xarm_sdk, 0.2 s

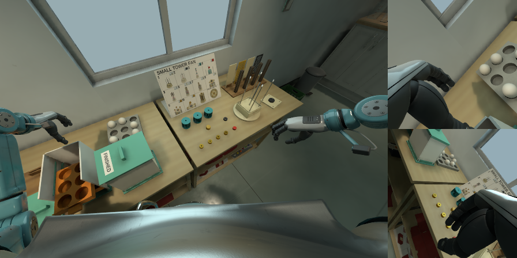R 341 -354 253, 3 2 -100, 51 86 3, 25, tips 15 27 125, 21 67 125, 5 67 125. L 435 506 231, 0 0 -100, -94 -33 0, 80, tips 15 1 124, 21 -94 125, 4 -94 125. Base. Head -3 55. Camera 110 -5 675, 57 -3 -82, -5 -100 0
right.set_servo_cartesian([340.9, -353.6, 252.5, 178.1, 0.6, 149.6])
right.set_gripper_position(224)
right.move_thumb(14.7, 26.6, 124.7)
right.move_index(20.9, 66.6, 125.3)
right.move_middle(4.5, 67.3, 124.9)
left.set_servo_cartesian([435.2, 506.2, 231.0, 179.8, 0.0, -70.8])
left.set_gripper_position(705)
left.move_thumb(15.4, 0.8, 124.5)
left.move_index(21.0, -93.8, 125.5)
left.move_middle(4.0, -93.9, 125.4)
base.move(0.0, 0.0, 0.0)
head.move(-3.1, 54.9)

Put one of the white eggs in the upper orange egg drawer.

right.set_servo_cartesian([340.4, -353.0, 252.8, 178.1, 0.7, 149.6])
right.set_gripper_position(226)
right.move_thumb(14.8, 26.4, 123.9)
right.move_index(20.8, 66.7, 125.2)
right.move_middle(4.6, 67.3, 124.9)
left.set_servo_cartesian([434.7, 506.8, 231.0, 179.9, -0.1, -70.8])
left.set_gripper_position(708)
left.move_thumb(15.4, 0.5, 124.5)
left.move_index(20.9, -94.0, 125.4)
left.move_middle(4.1, -94.1, 125.4)
base.move(29.6, -31.9, -1.3)
